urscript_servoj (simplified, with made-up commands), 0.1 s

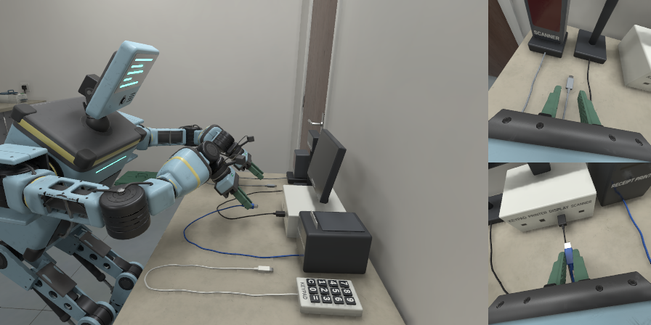R joints 123 15 -80 93 -130 84 69, 644 2 73, 65 9 -76, 14 -99 -1, 14. L joints 110 57 -70 112 -138 75 63, 649 314 54, 74 10 -66, 13 -99 0, 33. Torso joints 274. Base. Camera 765 -847 506, -15 93 -33, 99 17 3
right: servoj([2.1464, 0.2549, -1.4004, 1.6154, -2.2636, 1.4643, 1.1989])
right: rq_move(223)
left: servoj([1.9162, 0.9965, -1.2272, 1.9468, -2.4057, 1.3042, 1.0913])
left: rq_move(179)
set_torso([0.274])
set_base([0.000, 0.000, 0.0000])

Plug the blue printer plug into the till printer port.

right: servoj([2.1503, 0.1102, -1.4083, 1.4141, -2.2836, 1.4221, 1.1673])
right: rq_move(254)
left: servoj([1.9160, 0.9968, -1.2271, 1.9470, -2.4056, 1.3032, 1.0912])
set_base([0.000, 0.000, -0.0002])
